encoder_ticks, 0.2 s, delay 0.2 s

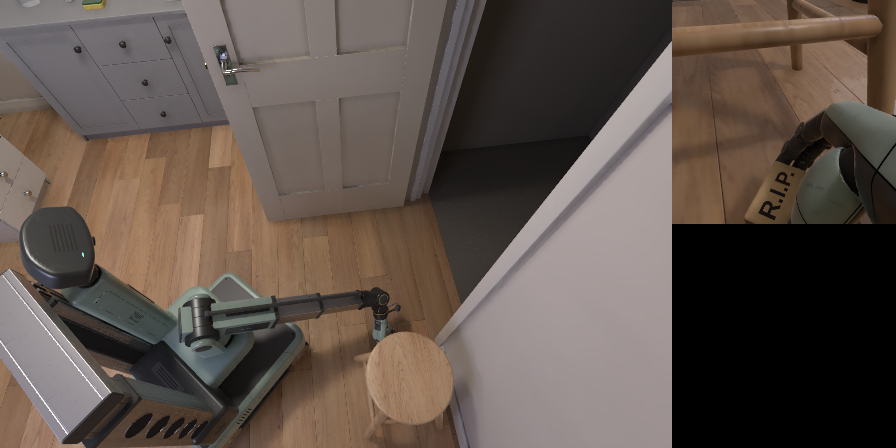R joints 35 66 162 163 -45 -80 160, 510 -513 76, 12 -49 -86, -98 -18 -3, 53, tips 15 13 125, 23 81 126, 7 80 125, -10 43 56. Torso joints 32. Camera 100 -618 1764, 38 35 -86, 63 -78 -4
2447,2799,162,163,1536,1142,3863,53,15,13,125,23,81,126,7,80,125,-10,43,56,32

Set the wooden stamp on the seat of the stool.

2409,2884,143,144,1550,1019,3839,38,18,47,117,22,60,122,6,67,122,-10,43,56,32
